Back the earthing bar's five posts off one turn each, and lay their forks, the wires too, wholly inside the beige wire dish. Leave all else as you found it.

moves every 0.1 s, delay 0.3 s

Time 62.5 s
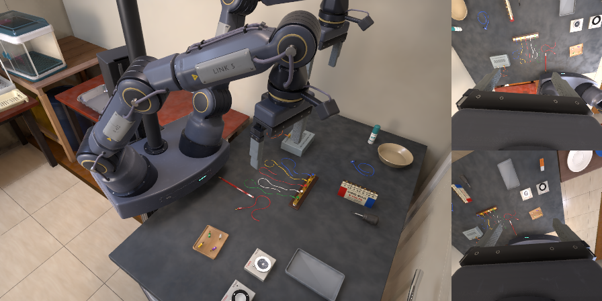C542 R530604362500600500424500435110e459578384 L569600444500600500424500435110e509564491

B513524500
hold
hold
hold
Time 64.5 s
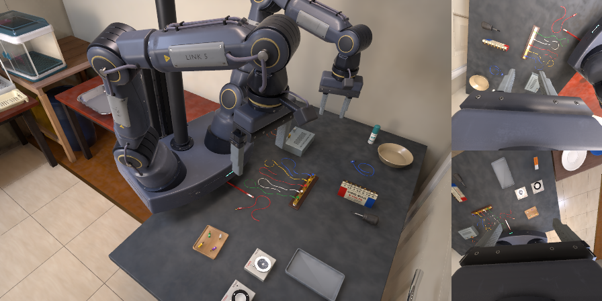C542 R515604357500600500424500435110e447564388 L581637439500600500407500537043e531564498

R487500497 L488545489499539500500
R493499499 L489545489500539500500
L489546489500540500500
L488546489500540500500
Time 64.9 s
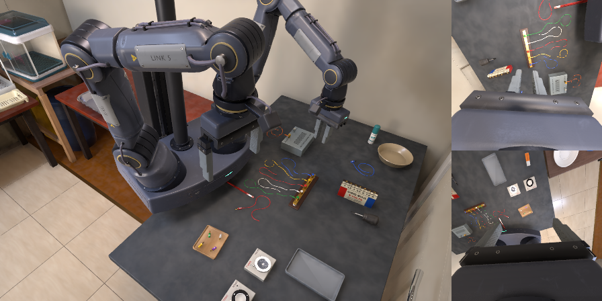C542 R503604353500600500424500435110e436563388 L577658434500600500445500583022e536565493

L488544489499541500500
L490539490499540499500
L492531493500539499500
L494521495500539500500
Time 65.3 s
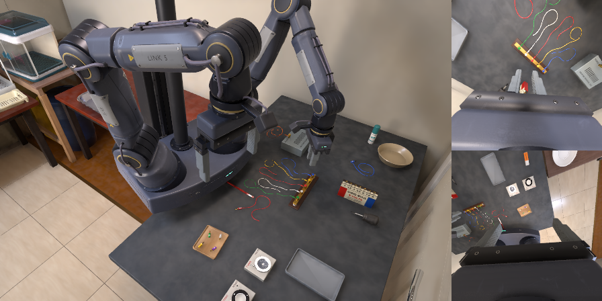C542 R502604353500600500424500435110e434562388 L572679428500600501503499600022e547567483

L496513497499537500500
L498505499499523500500
L499501500
L499499500500501500500
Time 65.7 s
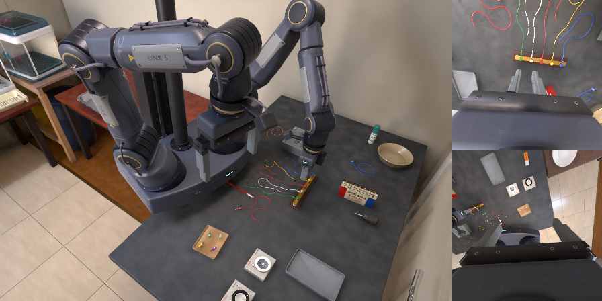C542 R502604353500600500424500435110e434562388 L569691425500600500558500581022e556572475

hold
hold
hold
R498499501
L499499501
